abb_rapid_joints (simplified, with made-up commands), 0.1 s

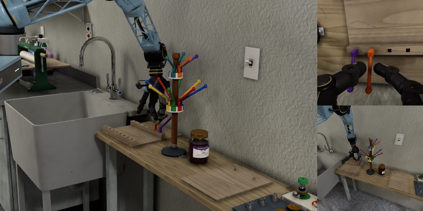R joints -13 65 34 82 -52 55 -48, 710 381 93, 4 -18 -98, -43 88 -18, 12, tips 0 -19 176, 30 125 156, 0 16 178, -30 125 156. Torso joints 606. Camera 579 -1423 612, 7 96 -25, 100 -7 1
MoveAbsJ [-13.2,65.1,33.6,82.3,-52.4,54.9,-47.7], v10, fine, tool0;
g_MoveTo 12.1;
Set_thumb [0.0,-19.0,175.8];
Set_index [30.3,125.2,156.5];
Set_middle [0.0,16.3,178.0];
Set_ring [-30.3,124.7,156.4];
Set_torso [606.1];

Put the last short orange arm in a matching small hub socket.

MoveAbsJ [-13.5,66.2,32.9,81.7,-52.7,54.1,-47.2], v100, fine, tool0;
g_MoveTo 12.0;
Set_thumb [0.0,-19.2,175.7];
Set_index [30.3,125.8,156.4];
Set_middle [0.0,16.7,178.1];
Set_ring [-30.3,125.2,156.3];
